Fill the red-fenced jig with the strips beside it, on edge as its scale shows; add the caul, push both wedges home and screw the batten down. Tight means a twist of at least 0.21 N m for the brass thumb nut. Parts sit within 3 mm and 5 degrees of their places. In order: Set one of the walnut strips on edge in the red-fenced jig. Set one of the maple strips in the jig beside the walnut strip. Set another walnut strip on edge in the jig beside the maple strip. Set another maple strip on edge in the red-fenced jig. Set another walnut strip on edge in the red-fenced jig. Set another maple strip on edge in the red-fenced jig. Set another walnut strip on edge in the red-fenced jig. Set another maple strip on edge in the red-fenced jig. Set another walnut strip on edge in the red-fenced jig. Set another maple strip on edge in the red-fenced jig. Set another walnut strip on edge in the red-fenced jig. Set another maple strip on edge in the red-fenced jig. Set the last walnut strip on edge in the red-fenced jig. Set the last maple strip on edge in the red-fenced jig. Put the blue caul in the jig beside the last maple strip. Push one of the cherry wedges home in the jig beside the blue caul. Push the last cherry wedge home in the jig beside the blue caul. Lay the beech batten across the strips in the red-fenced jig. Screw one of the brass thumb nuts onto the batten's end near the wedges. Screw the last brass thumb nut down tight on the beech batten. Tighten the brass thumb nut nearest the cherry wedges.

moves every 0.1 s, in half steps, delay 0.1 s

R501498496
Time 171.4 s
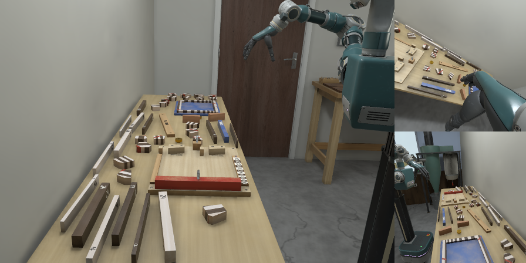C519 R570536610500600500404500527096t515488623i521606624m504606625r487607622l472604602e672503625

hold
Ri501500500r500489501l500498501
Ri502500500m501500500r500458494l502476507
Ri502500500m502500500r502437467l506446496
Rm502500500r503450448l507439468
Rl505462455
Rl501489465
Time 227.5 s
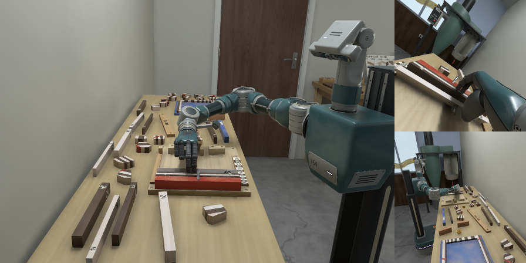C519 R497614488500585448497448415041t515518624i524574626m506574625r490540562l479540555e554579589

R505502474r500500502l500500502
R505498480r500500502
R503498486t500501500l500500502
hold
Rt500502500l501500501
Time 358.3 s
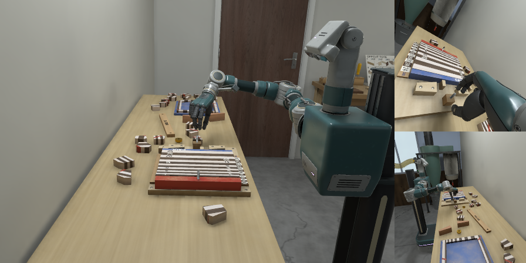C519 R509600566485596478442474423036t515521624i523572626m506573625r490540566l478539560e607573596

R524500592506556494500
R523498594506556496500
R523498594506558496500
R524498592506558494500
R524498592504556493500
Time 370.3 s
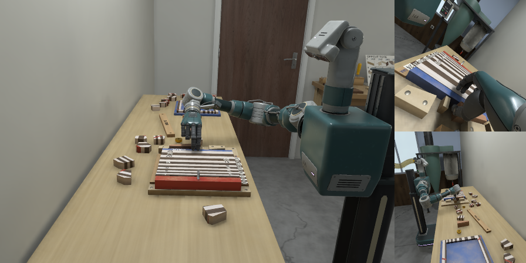C519 R501612535500593464498464407036t515521624i524572625m506572625r490541566l479539559e574596591

R476500496
R486498497
hold
hold
hold
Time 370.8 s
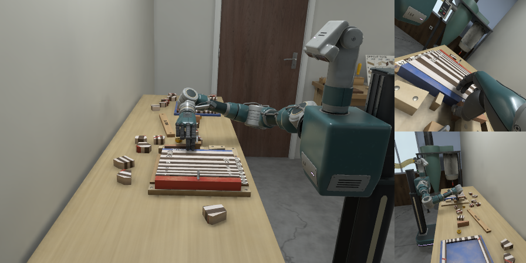C519 R497612535500593464498464407036t515521624i524572625m506572625r490541566l479539559e570598590

hold
R506496496499500502500e505492504
R510492497501498503500
R508478496506498502500
R501462496513500500500
R491450497522500499500
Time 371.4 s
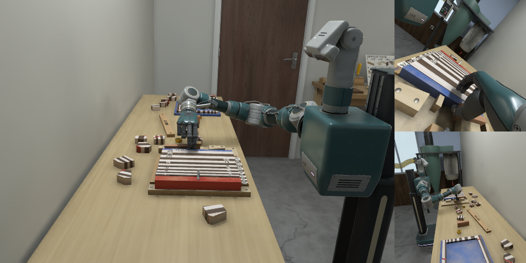C519 R498610534499594465500465406036t515521624i524572625m506572625r490541566l479539559e570596590

R478446501528500499500
R472462503523502499500
R473484506515502501500
R486496504508500501500
hold
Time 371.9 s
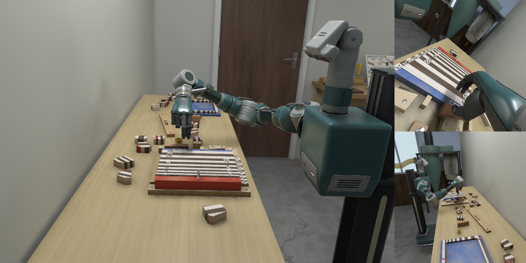C519 R492600536499599484498484401036t515521624i524572625m506572625r490541566l479539559e558593586

hold
hold
hold
B500497500
B499492500
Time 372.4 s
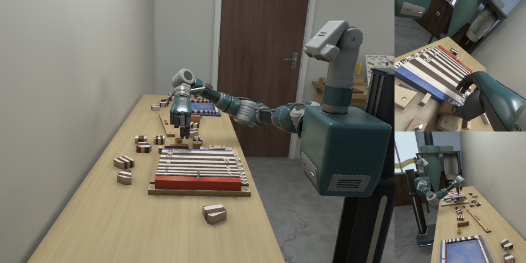C519 R492600536499599485499485401036t515521624i524572625m506572625r490541566l479539559e558593586

B497487500
B496482500
B496477500
R501498498 B495473500
B494469500
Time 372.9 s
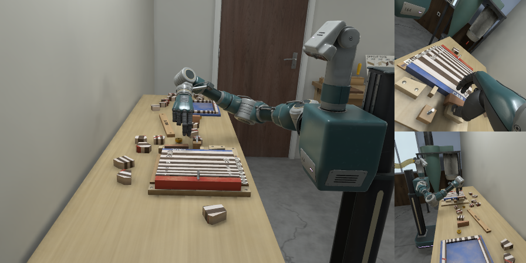C519 R494600547499599485499485401036t515521624i524572625m506572625r490541566l479539559e560593597

B493465501
B493461501
B492457500
B492455500
B491452500
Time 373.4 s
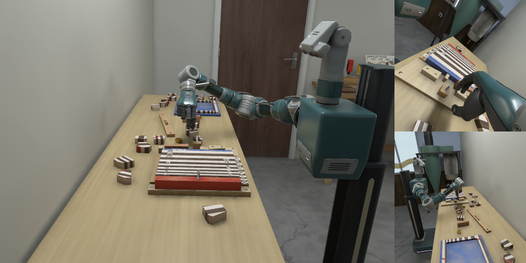C519 R498600566499599485499485401036t515521624i524572625m506572625r490541566l479539559e563593613

B491450500
B490449500
B490448501
B490447501
B490447501
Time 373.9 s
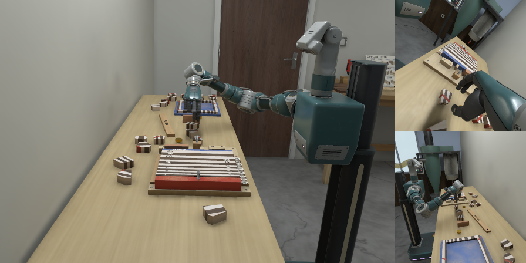C519 R503600594499599485499485401036t515521624i524572625m506572625r490541566l479539559e569593641

B490448500
B491449500
B491450500
B491452501
B491455501
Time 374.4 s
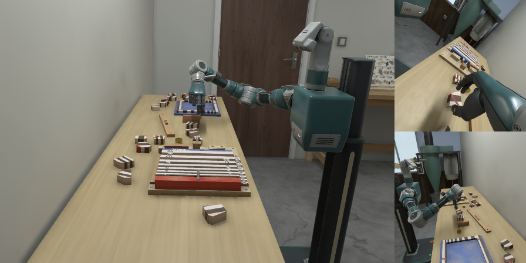C519 R509600622499599485499485401036t515521624i524572625m506572625r490541566l479539559e574593669

B492458500
B493461500
B493464500
B494468500
B495472500
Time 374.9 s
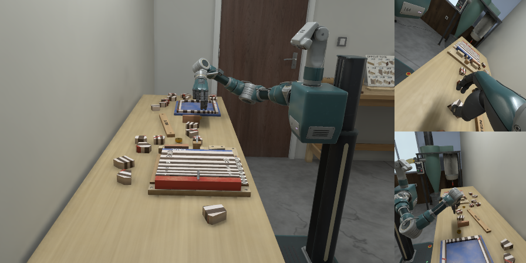C519 R513600644499599485499485401036t515521624i524572625m506572625r490541566l479539559e578593692

B496477500
B496482501
B497487500
B498492500
hold
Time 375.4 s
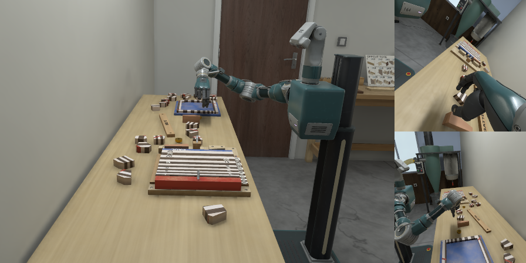C519 R515600654499599485499485401036t515521624i524572625m506572625r490541566l479539559e580593703

hold
hold
R479498506506500500500
R456500512513502500500
R434514515519504500500
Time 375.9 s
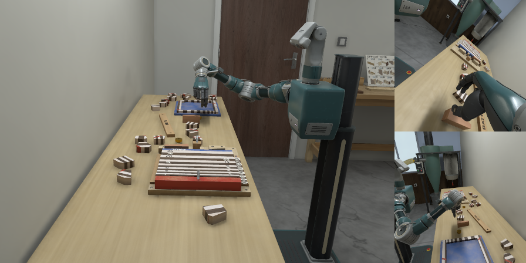C519 R510600656499599489499489401036t515521624i524572625m506572625r490541566l479539559e576593702

R429526516522504499500
R452534511515502499500
R482534504508500501500
R499524502
R503510499
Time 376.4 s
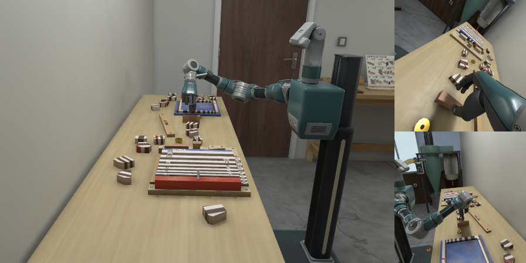C519 R499608659500600500497500400036t515521624i524572625m506572625r490541566l479539559e568593696

hold
hold
hold
R502514501t500505500i500496500m500495500
R504528501502502501500
R504534501t500505500i500496500
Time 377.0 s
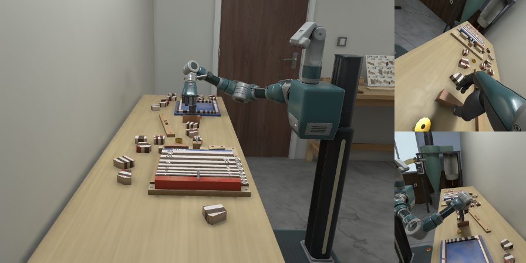C519 R499610659500600500497500400034t515522624i524572625m506571625r490541566l479539559e569594696

R503528499t500504500i500495500m500495500
R503518499t500504500
R503506499499500502500t500504500i500495500m500495500
Rt500504500i500495500m500495500
Rt500502500i500499500m500499500
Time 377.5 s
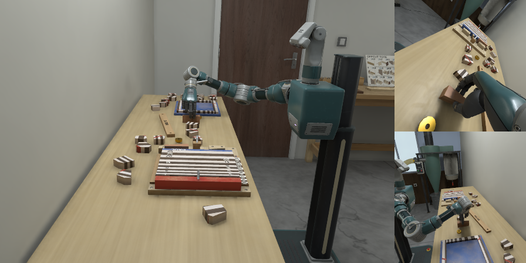C519 R499616660499600501496501400020t515529625i524565625m506564625r490541566l479539559e571596697

Rt501508498i499498499m500498499r500500499l500501499
Rt501513496i499495498m500496497r500500497l501500497
R501496496t501515495i499494498m500494497l501500497
R501486496i499492498m500492497r500500497l501501497
R503460497r500500497l501500497
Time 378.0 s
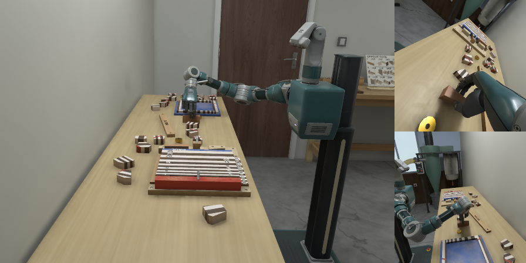C519 R499616660499600501496501400017t515531624i524564625m507563625r490541563l479539557e571596697

R502436494l500500498
R506418475r500500497l500500498e477464492
R513414449500498500500
R523438415m499493498r500501497l500501498
R528470387500498500500
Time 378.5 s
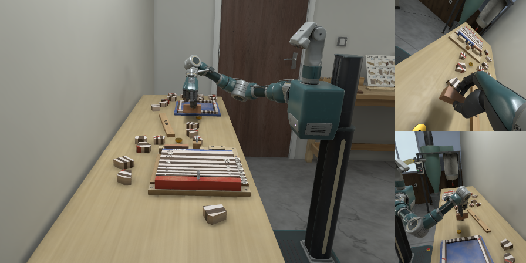C519 R501599654499600501497501400017t515530624i523564625m507562625r490541559l479539554e567590696

R530490373500496500500
R531496371500496500500r500501498l500501499
R531498371500496500500
R534498370498496499500e462504457
R534498370498496499500e458500450
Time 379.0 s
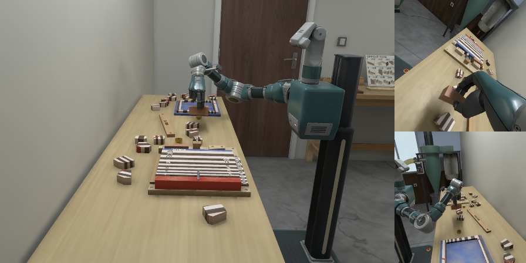C519 R508595621499600502500502400017t515530624i523564625m506562625r490542556l478541551e558591687

R531498371e456500443
R531500371500496500500
R533500372
R531498371497496501500
R531498371497496501500
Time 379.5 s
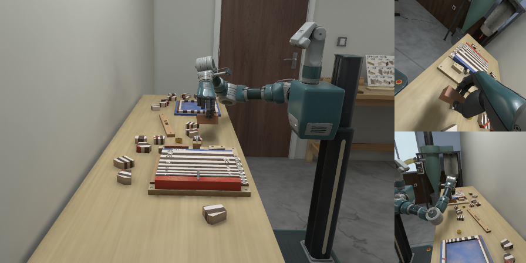C519 R517596586500600502503502400017t515530624i523564625m506562625r490542556l478541551e545591669

R533498372500496500500
R533498372500496500500
R531500371
R530504379497498501500e484486410
R522522417e493498445
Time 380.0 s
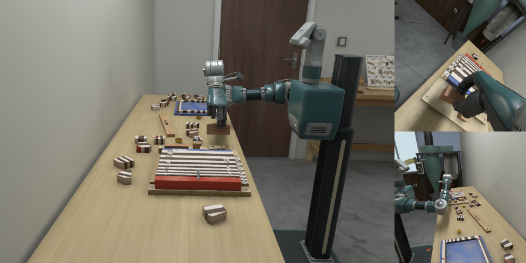C519 R526596548500600501507502400017t515531624i523564625m506562625r490542556l478541551e536586638

R512536460499498502500e500516475
R504528487
R504512495498500499500
R503504499
hold
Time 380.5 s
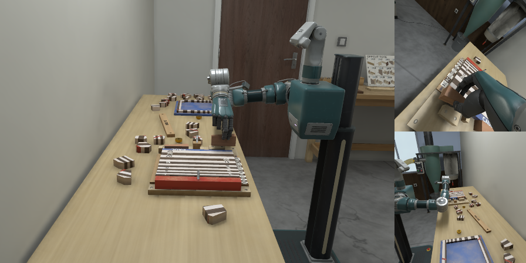C519 R528602539499600501508501400017t515531624i523564625m506562625r490542556l478541551e536589634

hold
hold
hold
R498510499497498501500
R496522501495498503500
R498532499
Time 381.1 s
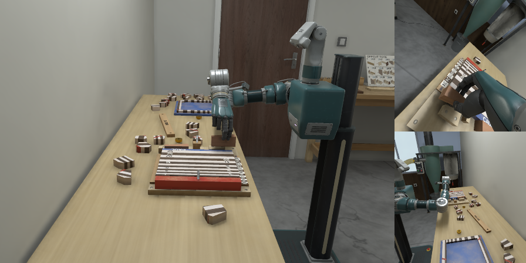C519 R528603539499600499509499400017t515531624i523564625m506562625r490542556l478541551e536591635

R503534499
R503530499
R502524501
R503512499
R503504499
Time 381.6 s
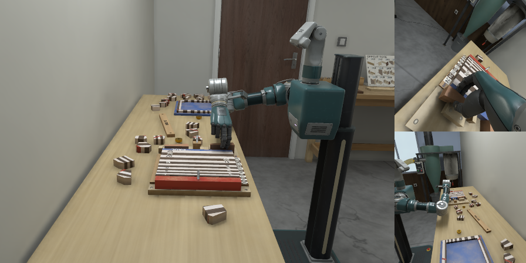C519 R528611539498600498509499400017t515531624i523564625m506562625r490542556l478541551e537596637

hold
hold
R501498496t501510497i500495498m500494497r499501500l500501500
Rt500503499i500498499m500498499r500501500l500501500
Rt500499500i500501500m500501500r500499500l500499500
Ri500502500m500502500r500499500l500499500
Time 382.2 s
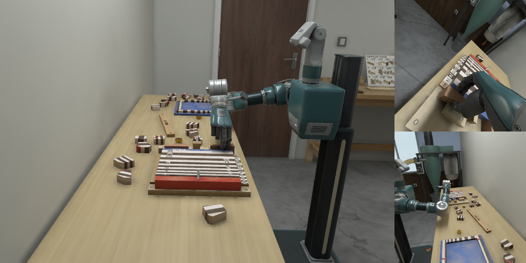C519 R528611539498600498509498400019t515529624i524564625m506562625r490543556l478542551e537596636

R503496499t500499500i500502500m500502500
R506492500t500498500i500503500m500502500
R525486502t500495500i500505500m500507500r500500501l501500501
R545484505t500494500i500506500m500508500r500498503l501498503
R558492503496500501500t500495500r500499506l501499505
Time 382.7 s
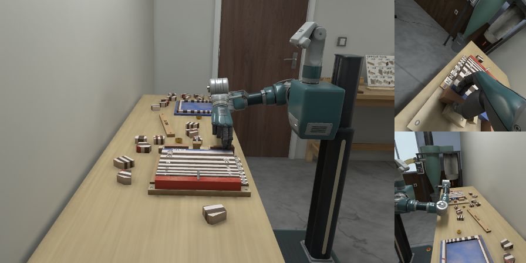C519 R530610539498600498509498400025t515527624i524568625m506566625r490542557l478541551e537595637

R557502500492502499500r500499504
R535506497486504497500r500500503l500500502
R513508492482506498500r500500502l500500502
R501508490482506498500r500500502
R501508490482506498500r500500502
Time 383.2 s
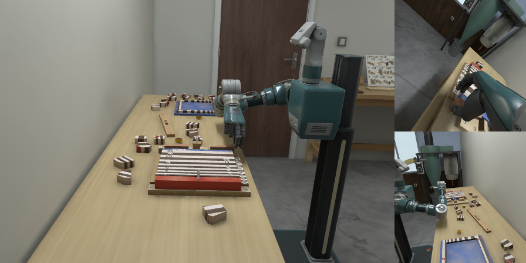C519 R540610539499599488506488401035t515522624i524572625m506573625r490540563l478539557e539601641

R502508488480506497500r500500502l500500502
R504508489479506499500r500500502
R503508491479506499500
R501508490481504500500l501500501
R492508493487504500500
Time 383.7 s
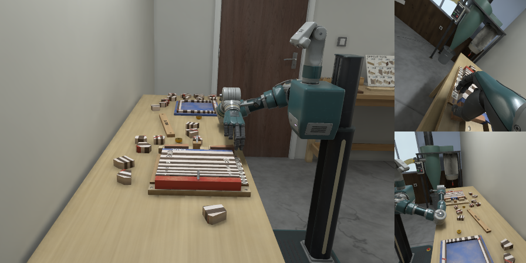C519 R540612535499595470500470405035t515522624i524572625m506573625r490540566l478539559e543611645

R503500499500500500500
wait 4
R503500499500500500500
Re496486507
Re493478515
hold
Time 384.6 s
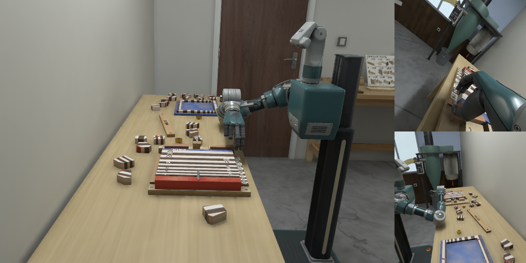C519 R540612535499595468500468405035t515522624i524572625m506573625r490540566l479539560e543610646

hold
hold
hold
hold
Re498494506
Re490464516
